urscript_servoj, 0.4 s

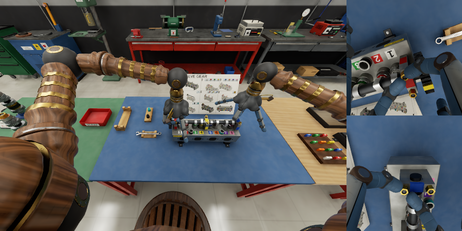R joints 58 87 -85 113 90 -96 -89, 627 -285 164, -1 0 -100, -81 58 1, 16, tips 0 -17 164, 143 0 160, 0 18 163, -146 0 158. L joints 38 100 -93 126 97 -82 31, 520 70 163, 0 0 -100, -56 83 0, 8, tips 0 13 163, 123 0 175, -5 -15 163, -116 0 177. Torso joints 267. Base. Head 10 48. Camera 114 12 690, 65 12 -75, 18 -98 0
servoj([1.0050, 1.5228, -1.4797, 1.9665, 1.5639, -1.6762, -1.5604]) # right
rq_move(234) # right
set_thumb([0.000, -0.017, 0.164]) # right
set_index([0.143, 0.000, 0.160]) # right
set_middle([0.000, 0.018, 0.163]) # right
set_ring([-0.146, 0.000, 0.158]) # right
servoj([0.6565, 1.7509, -1.6220, 2.1915, 1.6848, -1.4278, 0.5489]) # left
rq_move(244) # left
set_thumb([0.000, 0.013, 0.163]) # left
set_index([0.123, 0.000, 0.175]) # left
set_middle([-0.005, -0.015, 0.163]) # left
set_ring([-0.116, 0.000, 0.177]) # left
set_torso([0.267])
set_base([0.000, 0.000, 0.0000])
set_head([0.1762, 0.8409])

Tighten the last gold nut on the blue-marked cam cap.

servoj([1.0068, 1.5217, -1.4791, 1.9701, 1.5608, -1.6738, -1.5501]) # right
rq_move(255) # right
set_thumb([0.000, -0.012, 0.161]) # right
set_index([0.146, 0.000, 0.158]) # right
set_middle([0.000, 0.009, 0.160]) # right
set_ring([-0.145, 0.000, 0.158]) # right
servoj([0.6596, 1.7600, -1.6241, 2.1936, 1.6852, -1.4177, 0.6827]) # left
rq_move(236) # left
set_thumb([0.000, 0.017, 0.162]) # left
set_index([0.125, 0.000, 0.174]) # left
set_middle([-0.005, -0.018, 0.162]) # left
set_base([0.000, 0.000, 0.0002])
